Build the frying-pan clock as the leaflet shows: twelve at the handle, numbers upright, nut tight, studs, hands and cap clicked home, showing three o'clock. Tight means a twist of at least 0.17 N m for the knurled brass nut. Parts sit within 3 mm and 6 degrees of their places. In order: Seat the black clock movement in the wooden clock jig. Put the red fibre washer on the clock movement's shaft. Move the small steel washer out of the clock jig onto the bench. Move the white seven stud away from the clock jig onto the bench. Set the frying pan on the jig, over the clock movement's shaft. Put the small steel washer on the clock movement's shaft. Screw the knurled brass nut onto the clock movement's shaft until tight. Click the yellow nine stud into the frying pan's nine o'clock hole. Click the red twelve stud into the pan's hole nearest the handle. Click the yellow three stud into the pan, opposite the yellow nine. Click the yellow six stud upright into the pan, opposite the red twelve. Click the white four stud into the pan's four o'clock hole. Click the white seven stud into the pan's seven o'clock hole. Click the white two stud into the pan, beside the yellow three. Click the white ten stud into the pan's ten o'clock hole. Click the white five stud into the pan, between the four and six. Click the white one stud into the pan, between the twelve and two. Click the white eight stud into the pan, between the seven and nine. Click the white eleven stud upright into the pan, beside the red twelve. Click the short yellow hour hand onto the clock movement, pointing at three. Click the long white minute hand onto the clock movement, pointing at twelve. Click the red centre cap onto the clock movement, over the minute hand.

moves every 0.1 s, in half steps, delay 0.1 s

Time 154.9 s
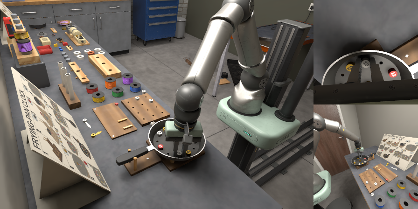C535 R528640377499600501400499495017e569533441

R500512500
R500516500
hold
hold
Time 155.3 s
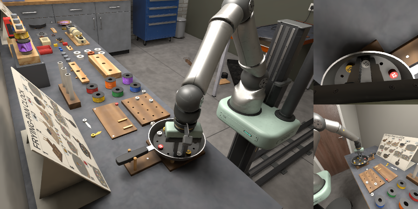C535 R528641377499600501400499495017e569533441

R501508502
R501502502
R502500503
hold
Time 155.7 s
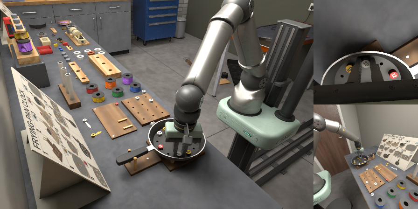C535 R528641377499600500400499495017e569533441

hold
R500500500500500500500
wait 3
R500500500500500500510
R500500500500500500504
hold
hold
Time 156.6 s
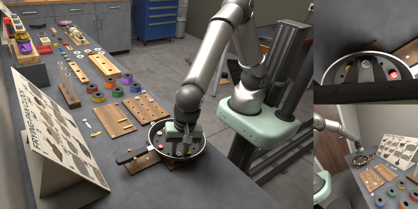C535 R528641377499600500400499495021e569533441

R501494502
R501484502
R500468507500502500508
R495450518500506500500
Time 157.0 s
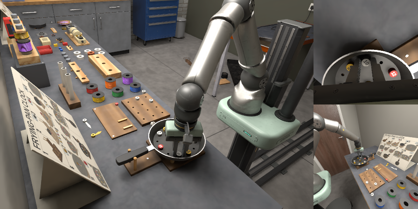C535 R528638377499600500400499495021e571531442

R489444541500512500500
R479462574500522500500
R470486596500530500500
R467502606501534497500
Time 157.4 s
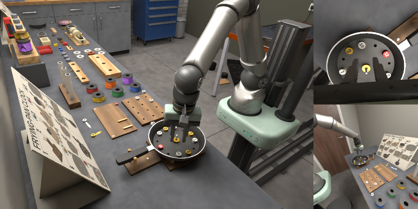C535 R525629389499600500400499508029e577525451

R467510610501536497500
R467512610500536500500
R467512610500534500500
R467514610500534500500
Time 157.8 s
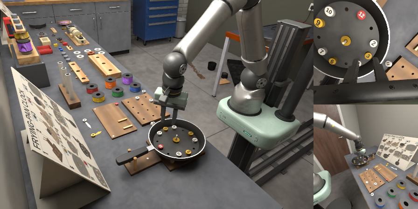C535 R518631414500600500406500535029e580523459

R467512610500534500500
R467512610500534500500
R466512609500534500500
R467514610502536499500
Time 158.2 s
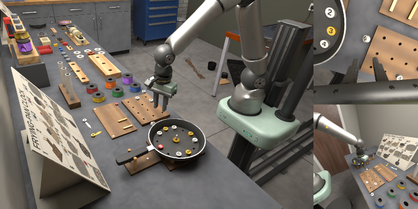C535 R510633438500600500419500558029e579522465

R470516606502534499500
R472518593500528500500
R480520571501522502500
R487522542501514502500
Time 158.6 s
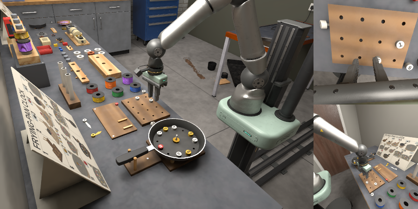C535 R505637458501600500433501574029e576524470

R495520518
R498510508500502500500
hold
hold
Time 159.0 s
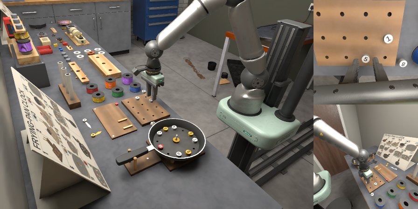C535 R503640465500600500438500579029e574525471

R501510497
R501520497500502500500
R499522498
R499520498501502502500
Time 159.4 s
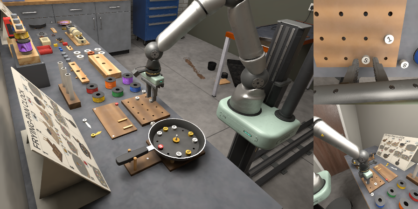C535 R503643464500600500439500579029e572526471

R499514498
hold
hold
R500500500500500500470
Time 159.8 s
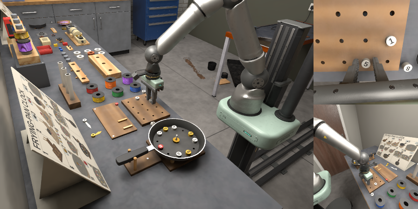C535 R503646464500600500440499580029e571527471

hold
hold
hold
R500498500
R500486500
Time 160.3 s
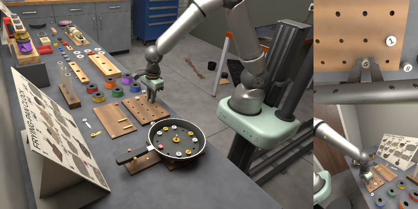C535 R503645464500600500440499580017e571527471

R502470496
R513452477500496500500
R527442454500490500500
R545454427502482499500
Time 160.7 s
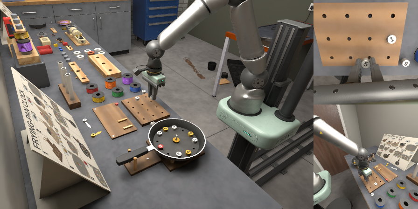C535 R505637460499600500438499578017e575524470

R556472408501478497500
R560482395499476498500
R562486394499474498500
R563486396500474500500
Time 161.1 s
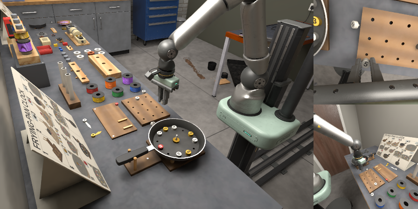C535 R519631437500600501423500564017e587519464

R561486397500476500500
R561490400499478498500
R555496406499478498500
R540516430500484500500
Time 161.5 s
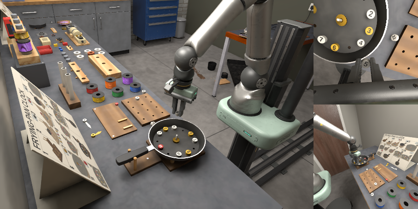C535 R532629414500600501413499550017e592518458

R524538460500490500500e475510488
R509542482
R501532494
R500518500
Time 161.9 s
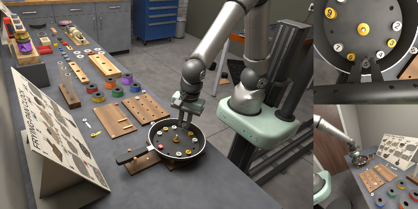C535 R535636409500600501411499546017e586520456

hold
hold
hold
R499502503497500499500
R499506503
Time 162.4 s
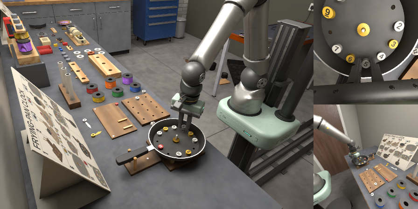C535 R535637409500600501411500546017e586521456

R500510500
R500514500
R500510500
hold
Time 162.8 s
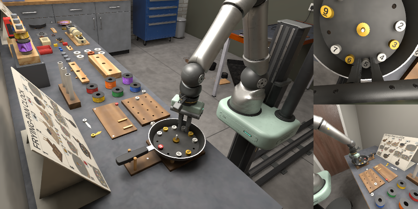C535 R535640409500600499411500546017e585521456

hold
hold
R500504500
R500510500
R501514502
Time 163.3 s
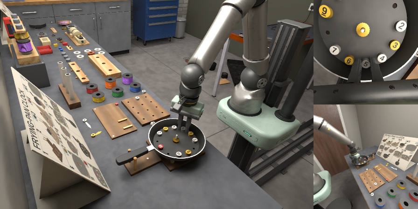C535 R535640409500600500411500546017e584521456

R501516502
R501516502
hold
R501508502
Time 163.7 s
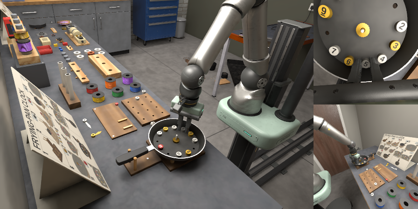C535 R535640409500600499411500546017e584521455

R499502503
hold
hold
R500500500
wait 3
R500500500500500500510
R500500500500500500504
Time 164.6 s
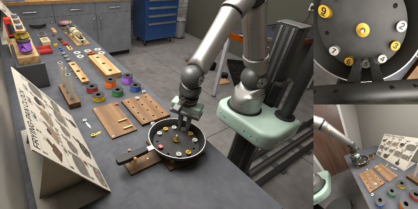C535 R535640409500600500411500546017e584521455

hold
R500490500
R499478503
R497462507
